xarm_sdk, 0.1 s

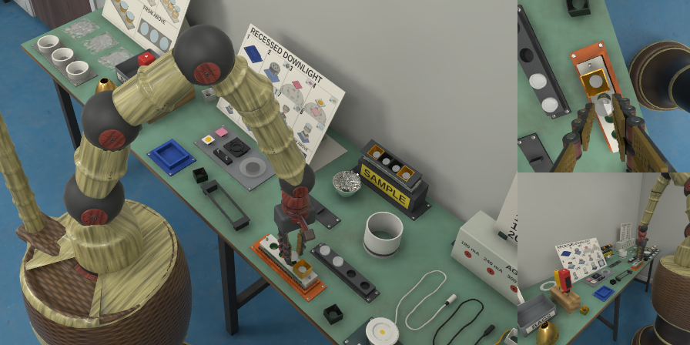R 352 -310 888, 0 0 -100, -86 50 0, 26. Base. Camera -492 -838 2287, 54 40 -74, 59 -81 -1
arm.set_servo_cartesian([351.6, -309.8, 888.5, 179.7, 0.0, -120.2])
arm.set_gripper_position(167)
base.move(0.0, 0.0, 0.0)

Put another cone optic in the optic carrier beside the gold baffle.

arm.set_servo_cartesian([351.0, -310.4, 887.0, 179.8, 0.0, -120.2])
arm.set_gripper_position(148)
base.move(0.2, -0.1, 0.0)
